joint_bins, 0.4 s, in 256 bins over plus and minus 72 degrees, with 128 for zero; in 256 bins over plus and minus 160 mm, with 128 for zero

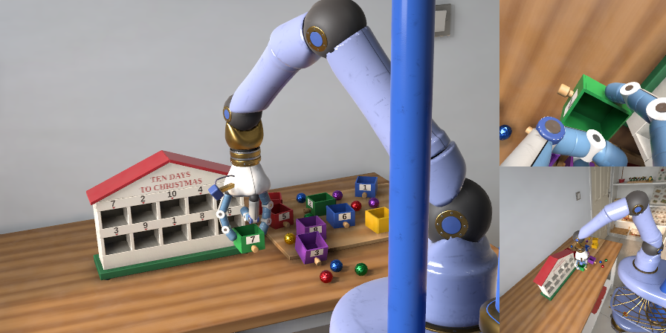R joints -52 29 -30 106 18 51 13, 447 209 83, -1 -1 -100, 100 1 -1, 49, tips 0 28 102, 31 16 149, -31 16 149. Torso joints 474. Base. Camera -856 625 683, 90 -29 -32, -32 -95 -5

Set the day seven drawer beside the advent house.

130 136 133 129 132 120 126 61 128 128 128 128 128 128 128 128 128 128 128 128 128
